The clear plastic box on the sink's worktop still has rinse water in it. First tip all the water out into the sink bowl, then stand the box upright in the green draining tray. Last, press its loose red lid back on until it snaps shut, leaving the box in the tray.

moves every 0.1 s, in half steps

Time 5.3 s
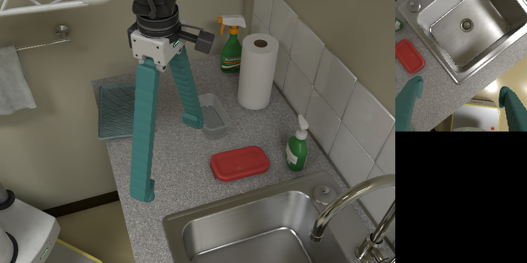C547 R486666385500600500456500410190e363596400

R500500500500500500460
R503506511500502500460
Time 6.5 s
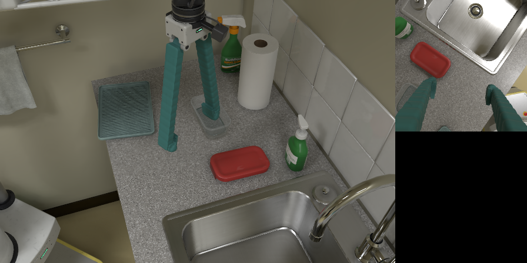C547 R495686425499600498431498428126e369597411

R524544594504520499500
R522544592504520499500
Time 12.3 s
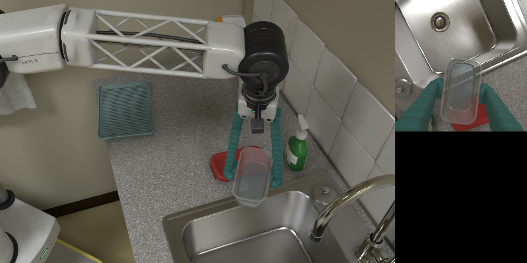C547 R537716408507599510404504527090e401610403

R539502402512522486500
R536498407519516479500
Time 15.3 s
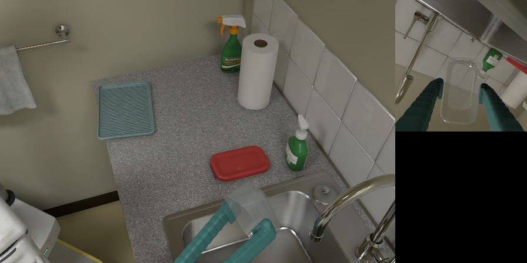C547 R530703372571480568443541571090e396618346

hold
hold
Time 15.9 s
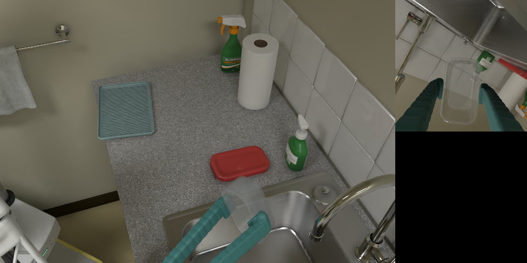C547 R527703377570493571438542566090e390613352

R467502546471494528500
R465504547470494529500
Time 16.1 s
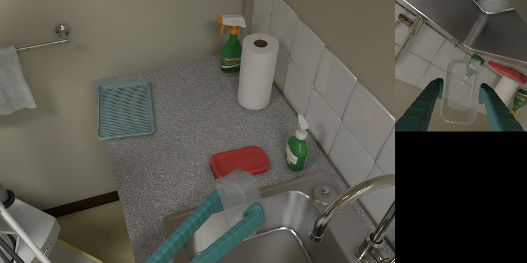C547 R524703381569503572434542562090e381607359

R462504553468494528500
R458502557470492526500
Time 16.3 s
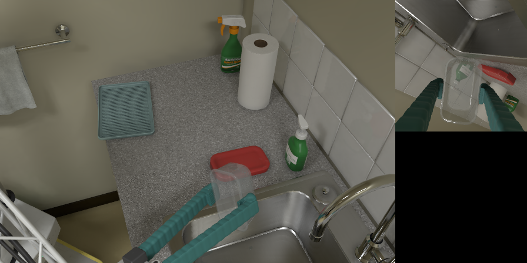C547 R519704388566521573427542554090e372602368

R454502561470492526500
R452504566470492526500
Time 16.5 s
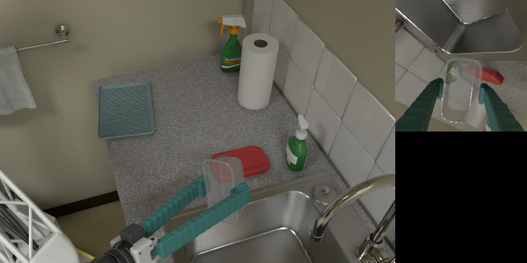C547 R516704393562531572423540549090e363598376

R449504571470490523500
R446504574470490523500
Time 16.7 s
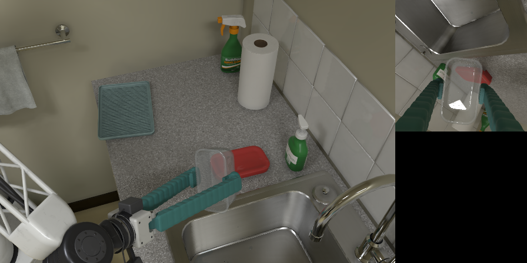C547 R509705402555547569417538541090e355595385

R443506577470490523500
R442506578470490523500
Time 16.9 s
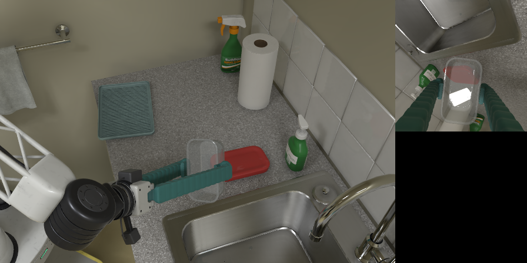C547 R503706411549559564413535534090e347593392

R443506577473488521500
R443504577474488519500
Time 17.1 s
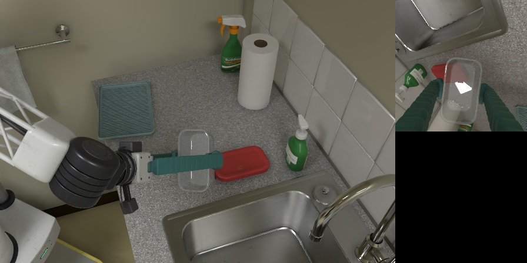C547 R497706419542569559409531527090e340592397

R446504574477488517500
R446506574478488515500
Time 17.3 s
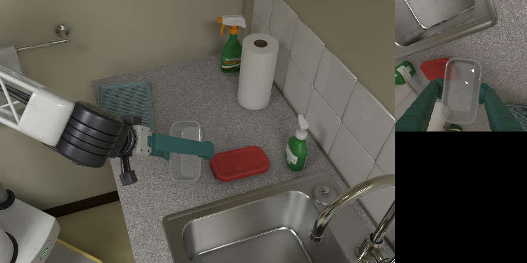C547 R493707425537575555407529523090e336591401

R448506570478490515500
R449506568480490514500
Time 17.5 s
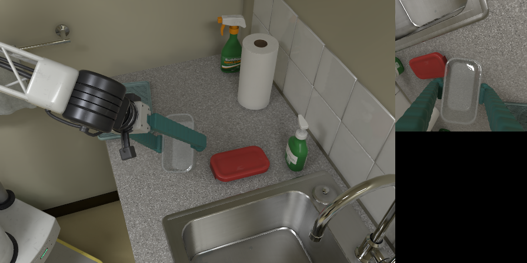C547 R486708434529583547404525516090e332591403

R452504566481490512500
R452506566484490512500
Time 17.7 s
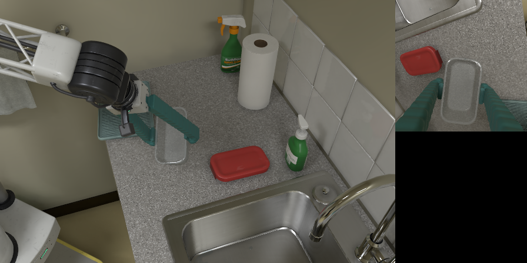C547 R481708441525588541403522511090e330591404

R451506567484490512500
R451504567484490512500
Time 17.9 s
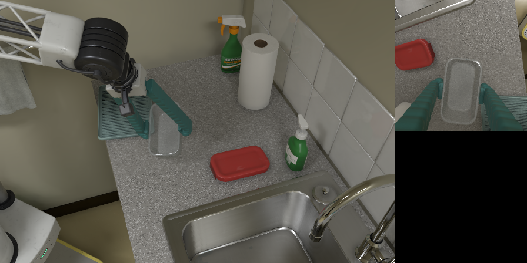C547 R477709446521591537402519508090e329591405

R452506566483490511500
R452506566486490511500
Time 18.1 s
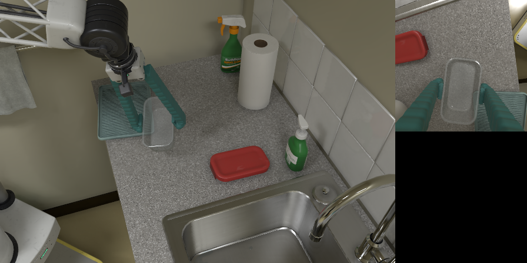C547 R471710455515595528401515503090e329591406

R451506567487490510500
R451506567487490510500
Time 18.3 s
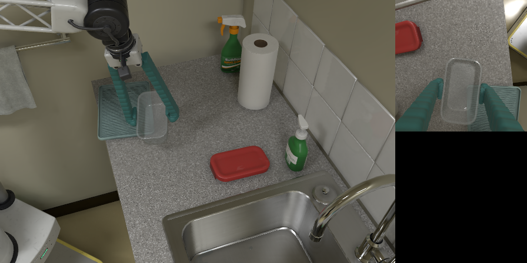C547 R466710462512597523401513498090e330591407

R451508567487492510500
R451506570487492510500
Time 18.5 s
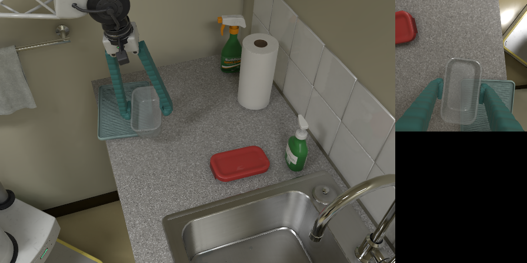C547 R461711470509598517401510495090e331591408

R449506571487490510500
R448508573487490510500
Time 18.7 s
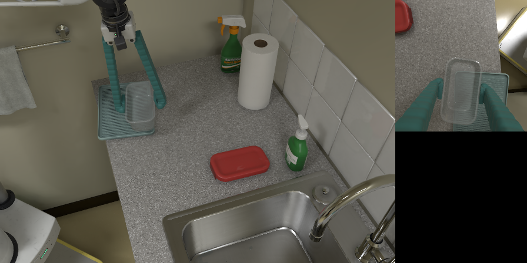C547 R456712477506599510401507491090e333591410

R446516574487490510500
R446526574486490511500
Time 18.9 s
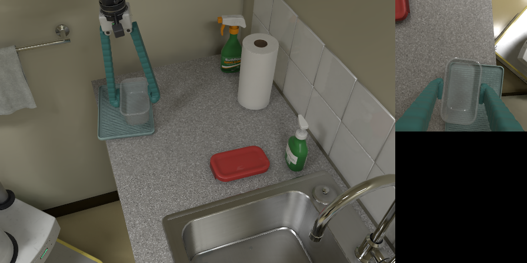C547 R451713483504600506401505489090e336591414

R458544557490492510500
R477564534496496507500
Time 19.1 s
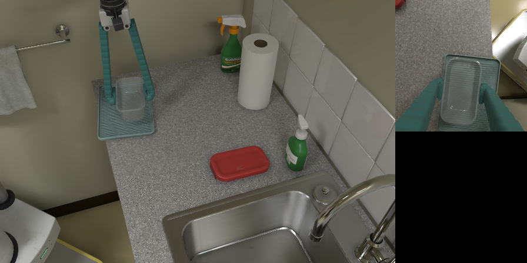C547 R447717490502600499401502485090e340592418

R490562513
R499544501
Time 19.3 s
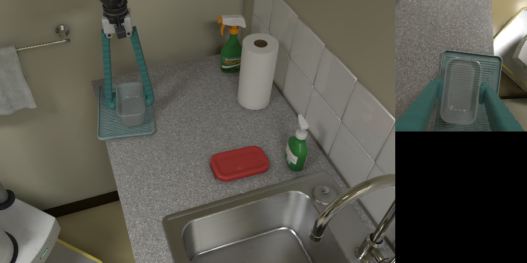C547 R445725492499600499401499485090e343593420

R500520497
hold
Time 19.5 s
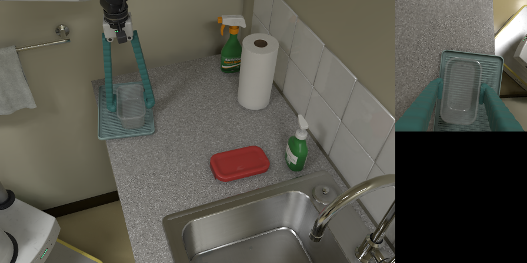C547 R445727491500600501401500485090e343593420

hold
hold
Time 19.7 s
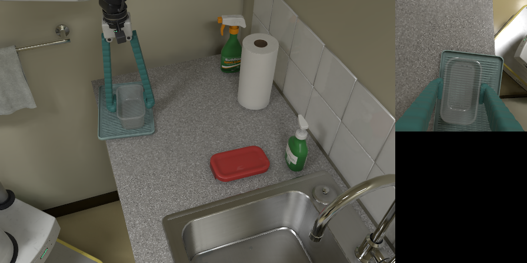C547 R445727491500600500401500485090e342592420

hold
hold
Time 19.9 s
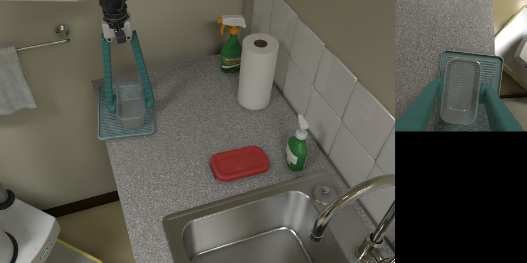C547 R445727491500600500401500485090e342592420

hold
hold
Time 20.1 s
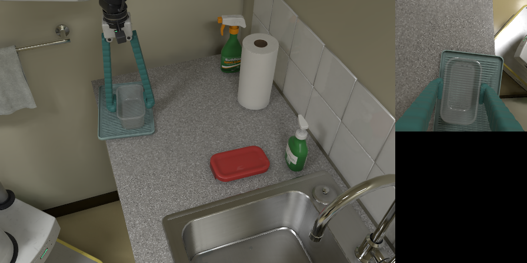C547 R445727491500600500401500485090e342592420

R500502500500500500518
hold
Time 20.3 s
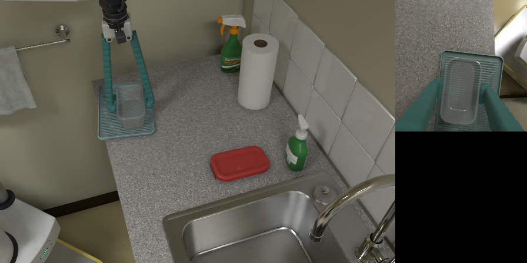C547 R445727491500600501401500485090e342592420

hold
hold
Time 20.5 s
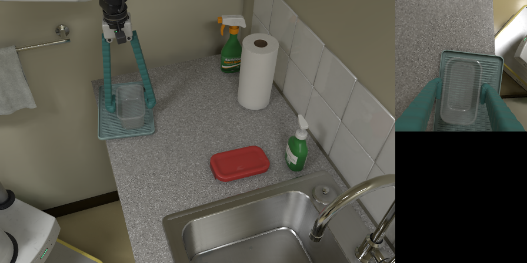C547 R445727491500600500401500485098e342593420

hold
hold
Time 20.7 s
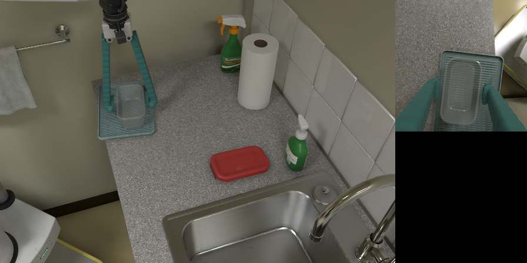C547 R445727491500600500401500485108e342593420

hold
hold
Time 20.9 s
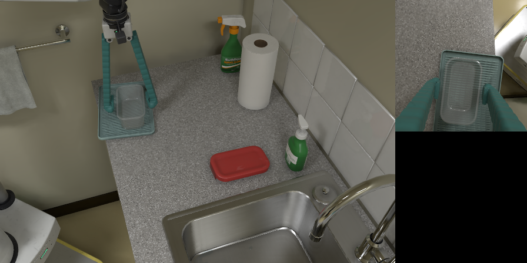C547 R445727491500600500401500485108e342593420

hold
hold
